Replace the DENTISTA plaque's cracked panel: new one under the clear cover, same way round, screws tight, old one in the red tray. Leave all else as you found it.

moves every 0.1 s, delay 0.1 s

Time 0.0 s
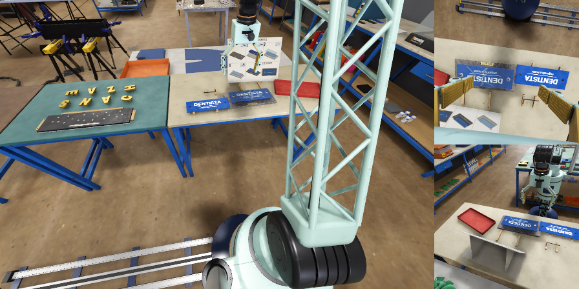C554 R534613462500600500401500485176e543474357

hold
B500495500
B500484500
B500469500
B500455500
B500448501
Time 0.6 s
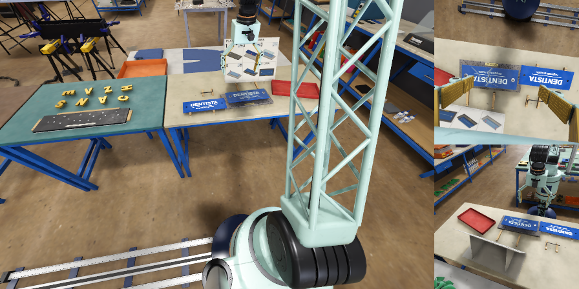C554 R534613462501600500401501485176e543473357

B500448501
B500454500
B500465500
B500480500
hold
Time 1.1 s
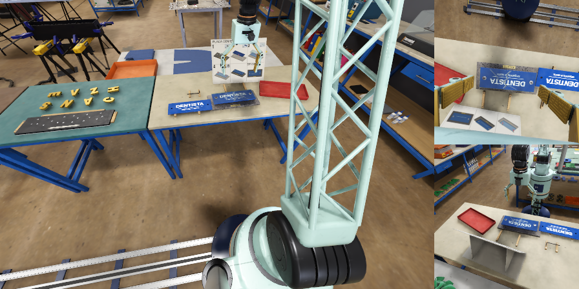C554 R534613462499600500401499485176e542474357

hold
hold
hold
hold
hold
R502502501500508500460
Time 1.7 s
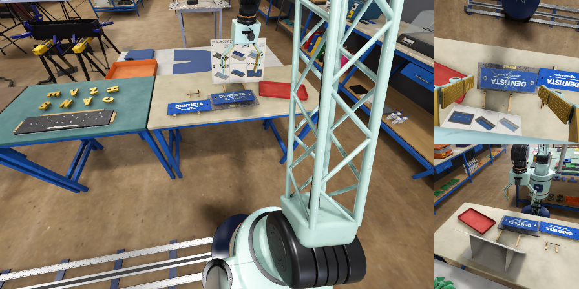C554 R534613462500600500401500485176e543474357

R505504503500518500460
R508506505500527500460
R510507505500533500460
R511508506500537500460
R511508506500538500460
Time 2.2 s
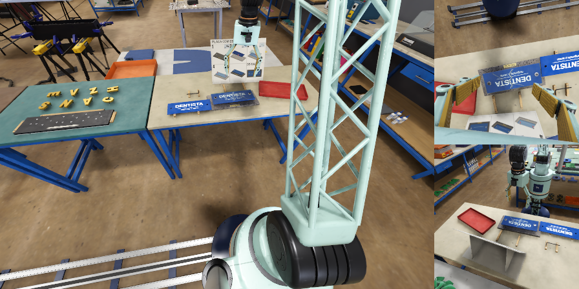C554 R538615463500600500404500528135e545476360

R511508507500538500460
R511508506501538500460
R511508506501538500460
R511508506500538500460
R511508506500538499460
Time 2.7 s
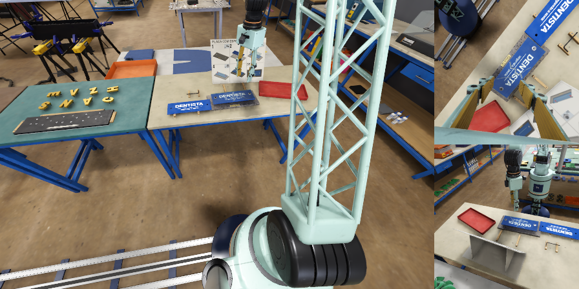C554 R544620467499600500446500584062e548479364

R512509506500538499460
R511508506501538500500
R511508507501538500500
R511508506500538500500
R511508506500538499500
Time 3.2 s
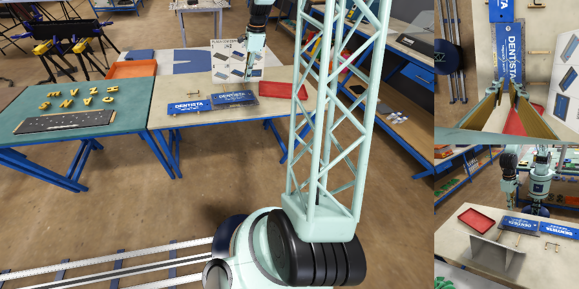C554 R549624470499600500514501599015e551483368

R512509506501539499500
R510509506501538500500
R511510506500538500500
R511511506500538500500
R510512506500537499500
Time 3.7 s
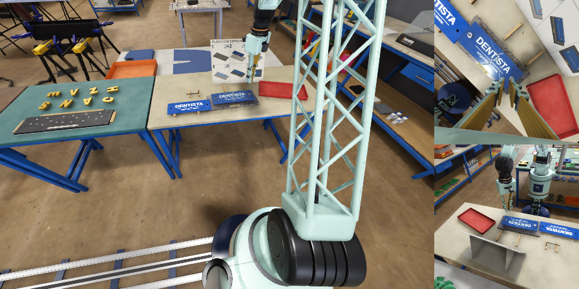C554 R555629473500600499575501566015e554487371

R510512505501535499500
R508514505501529500500
R507515503501521500500
R503516502501511500500
R500516500
